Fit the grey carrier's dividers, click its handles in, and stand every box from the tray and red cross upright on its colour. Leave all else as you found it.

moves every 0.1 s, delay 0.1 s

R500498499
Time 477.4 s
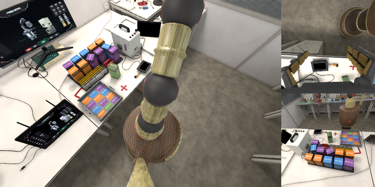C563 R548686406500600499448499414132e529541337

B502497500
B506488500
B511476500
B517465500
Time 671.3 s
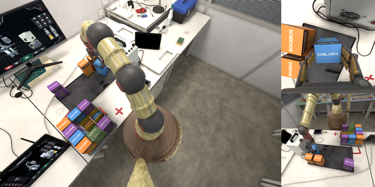C563 R406700429500600500594500466081e461576357

R500499498500500500497
hold
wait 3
R501483499
R501465497
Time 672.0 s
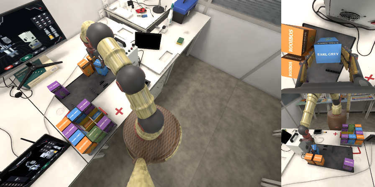C563 R406700429500600500594500466081e461576357

R500446488
R502441473500501500497
R502446458500503500497
R502457450500508500497
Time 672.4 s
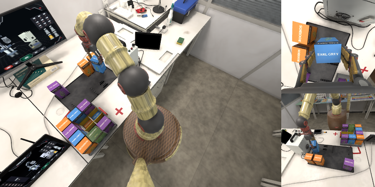C563 R407680422500600501594500465081e465565350

R501470449499521500500
R501477453499534500500
R502482450498539500500
R502482444499539500500
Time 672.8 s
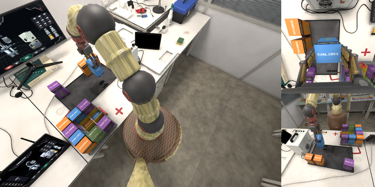C563 R407669403499600501576501435081e470551336

R502480437499536500500
R503479432499534500500
R502478430499532500500
R502479430498532500500
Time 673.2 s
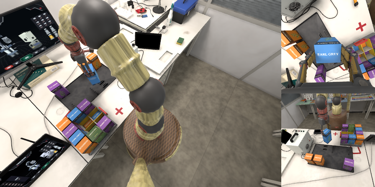C563 R408661378499600502536502407081e477540320

R502480431498532499500
R503480431498533499500
R503480431498535500500
R503482432498538500500
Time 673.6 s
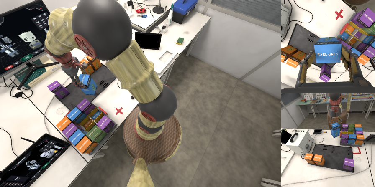C563 R409654350500600501490502400081e485533304

R503487437498539500500
R503495443498536500500
R503514451498523500500
R502534459
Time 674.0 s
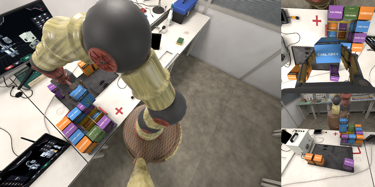C563 R410650326500600501443501418081e494529294

R502552475499502500500
R501560491
R502553499
R502539501
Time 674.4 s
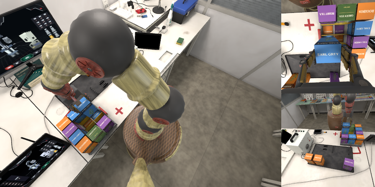C563 R410672317501600501440501420081e487532294

R502519500
hold
hold
hold
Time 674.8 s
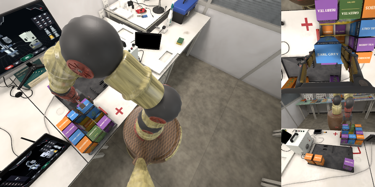C563 R410679317501600500440501420081e481536296

R501499501
hold
R501499502
R502499502
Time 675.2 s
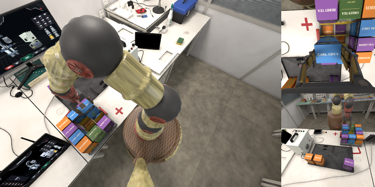C563 R410680317500600500440501420081e481536296

R502499502
hold
hold
R502504499
R503510499
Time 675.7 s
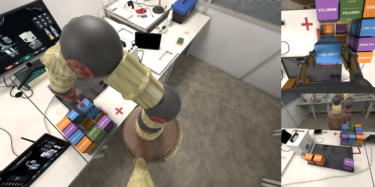C563 R410680318500600500440500420081e480536296

R503511499
R502506500
R501505500
R502507500
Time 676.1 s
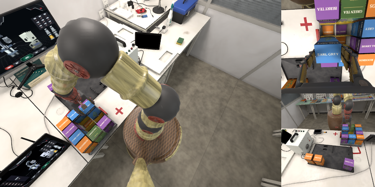C563 R411684317501600500440501420081e479537297

R501509499
R500509499
R500509499
R501511500
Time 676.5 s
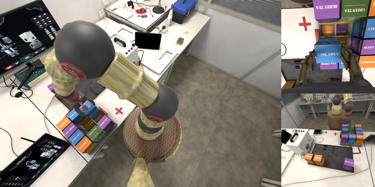C563 R410689317501600500440501420081e475540298

R502517500
R502522501
R502520501
R502514501
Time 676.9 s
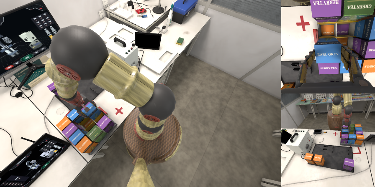C563 R411697317501600500440501420081e469544299

R502507500
hold
R502500500
hold
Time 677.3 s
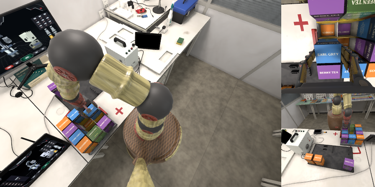C563 R411700317500600500440501420081e468544300

hold
R501498500
hold
hold
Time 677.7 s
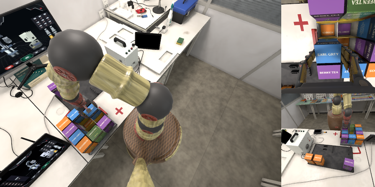C563 R411700317500600500440501420081e468545300

hold
R502499501500500500510
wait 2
R501499500
hold
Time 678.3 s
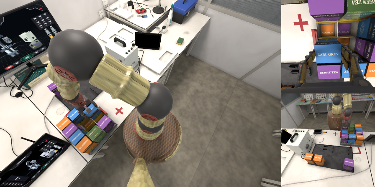C563 R411700317500600500440500420081e468544300

hold
hold
hold
hold
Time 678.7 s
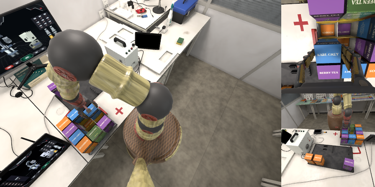C563 R411700317501600500440501420091e468545300

hold
hold
hold
R502497500
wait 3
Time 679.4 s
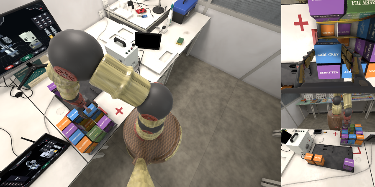C563 R411699317501600500440501420091e468544300

R501484500
R501468502
R497456514
R493458529
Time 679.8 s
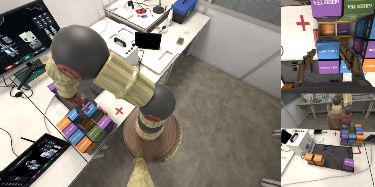C563 R411689319500600501440501420091e475540299

R484470547
R479485559
R478494565
R478495566
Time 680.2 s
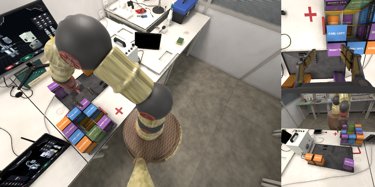C563 R402681340500600499440500420091e472541307

R479494565
R480494565
R479494565
R478495565
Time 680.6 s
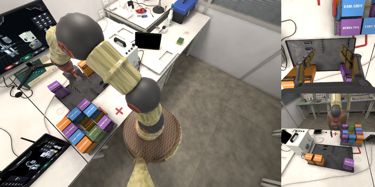C563 R394680362501600499440500420091e466546316

R478495565
R479495565
R479495565
R479495565
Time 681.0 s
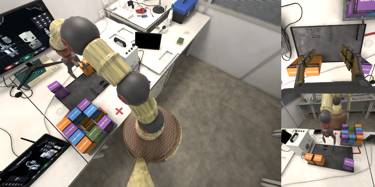C563 R384678391501600499440500420091e456558334

R479495564
R479495563
R480498558
R482502554
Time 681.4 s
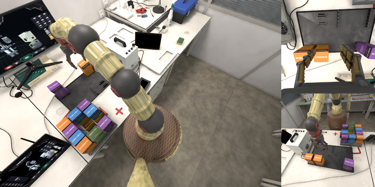C563 R375676416501600499440500420091e448575348

R487511541
R493522523
R497522508
hold
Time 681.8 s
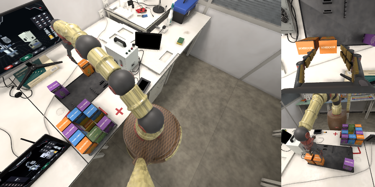C563 R371683428501600499440500420091e445589355

hold
R501498497
R501500498
hold
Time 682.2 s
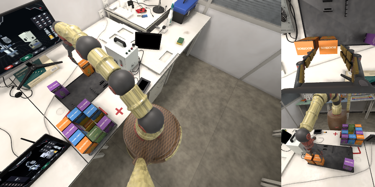C563 R370684428500600500440500420091e444590356

hold
R500499498
hold
hold
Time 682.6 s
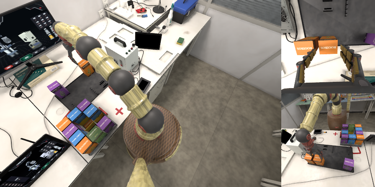C563 R370684428500600500440500420091e444591356

R501498498
hold
R501501498
R501514499
R501527499
R501533499
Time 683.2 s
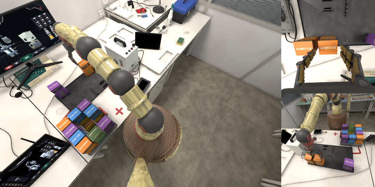C563 R370686428500600500440500420091e443592357

R501527500
R501515499
hold
hold
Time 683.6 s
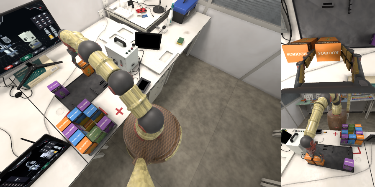C563 R370698428501600500440500420091e443597358

hold
hold
hold
R501498498
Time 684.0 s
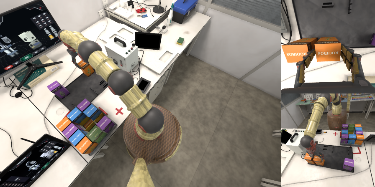C563 R370698428500600500440500420091e442597358

R502497498
hold
hold
hold
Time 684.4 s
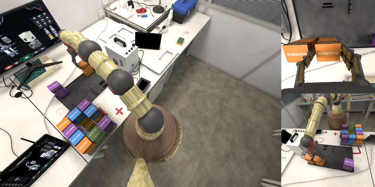C563 R370698428500600500440500420091e442597358

R501498498500500500486
hold
hold
R501498499
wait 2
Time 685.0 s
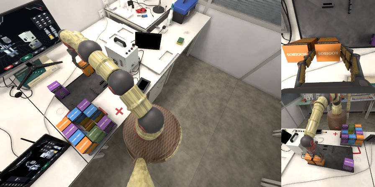C563 R370698428500600500440500420084e443597358

hold
hold
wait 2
R501484498
R502468496
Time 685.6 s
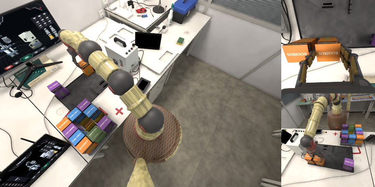C563 R370698428500600500440500420080e442597358

R507457483
R515458467
R520462454
R522466448
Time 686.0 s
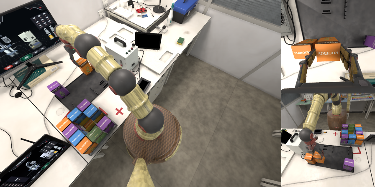C563 R374683420500600501440500420080e449576348

R524472444
R525474442
R526474440
R526474439
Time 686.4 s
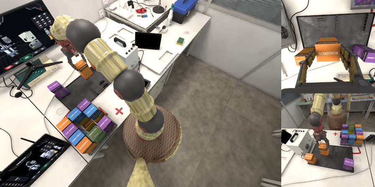C563 R384672398500600501440501420080e459555333

R526474439
R526474440
R526474441
R526474441
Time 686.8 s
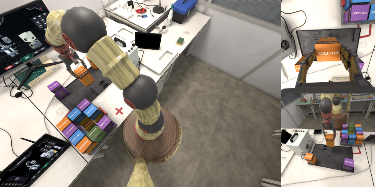C563 R393663377500600501440501420080e468544321

R526475441
R527475440
R527475440
R526474441
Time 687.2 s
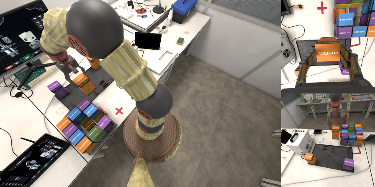C563 R405653350500600501440501420080e487532301

R526475441
R526476440
R527483439498500499500
R528492439
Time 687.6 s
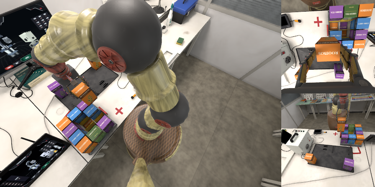C563 R414645329500600502440501420080e500527292

R524512447
R518533461
R510544478
R504539492
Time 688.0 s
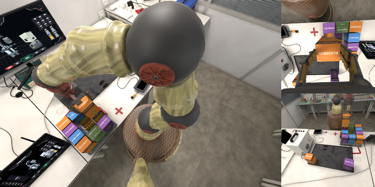C563 R424652307501600501440501420080e508527287

R501524499
R501509500
hold
hold
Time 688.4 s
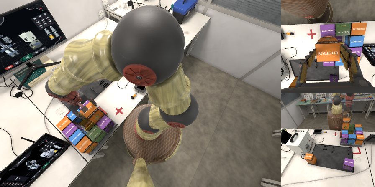C563 R425661306501600500440501420080e506528287

hold
hold
hold
R501499503
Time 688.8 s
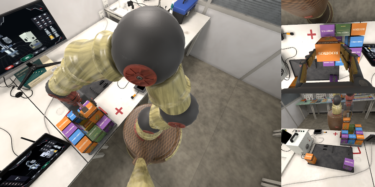C563 R424661306501600500440501420080e505528288

hold
hold
hold
R501510500
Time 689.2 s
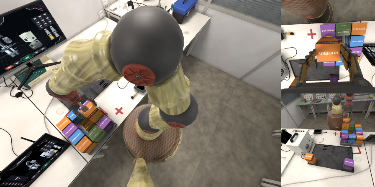C563 R424661306501600500440500420080e505529288

R501523500
R501534500
R501535501
R502532501
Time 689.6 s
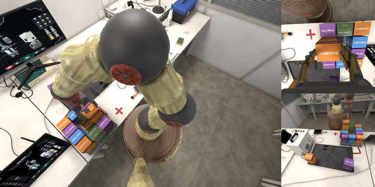C563 R424669306501600500440501420080e499530289

R502525500
R502513500
hold
hold
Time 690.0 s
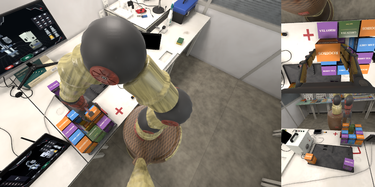C563 R424681306501600500440501420080e492533291

hold
hold
hold
R501500500
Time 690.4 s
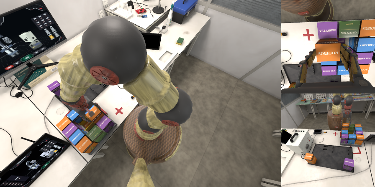C563 R424681306501600500440500420080e492533291

R502503501
R502506501
R502507501
R501508499
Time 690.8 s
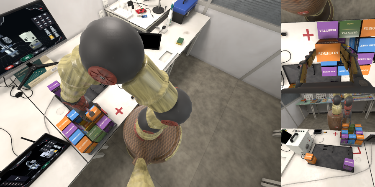C563 R424683307501600500440500420080e490534291

R500509498
R500510499
R501511500
R502517501
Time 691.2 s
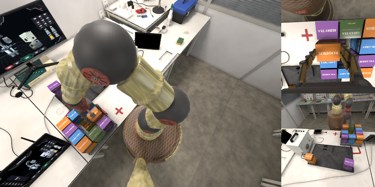C563 R424687306501600500440501420080e487536292

R502522501
R502520501
R502514501
R502507500
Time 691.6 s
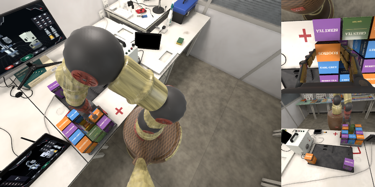C563 R424696306501600500440501420080e480540294

R502503500
hold
hold
R501498500
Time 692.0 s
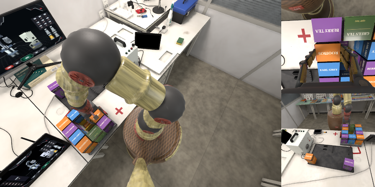C563 R424697306501600500440500420080e479540294

hold
hold
hold
R501499501500500500511
hold
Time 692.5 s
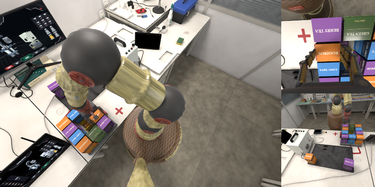C563 R424697306501600500440500420080e479540294

hold
hold
hold
hold
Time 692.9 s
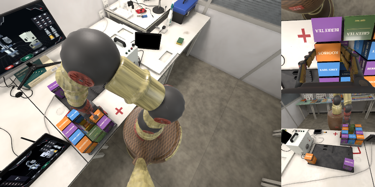C563 R424697306501600500440501420088e479540294

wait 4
R502498500
hold
R502498499
hold
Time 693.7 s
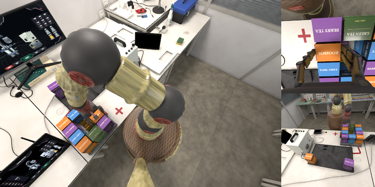C563 R424697306501600500440501420091e479540294

hold
R502484500
R501470503
R496463521500500501500
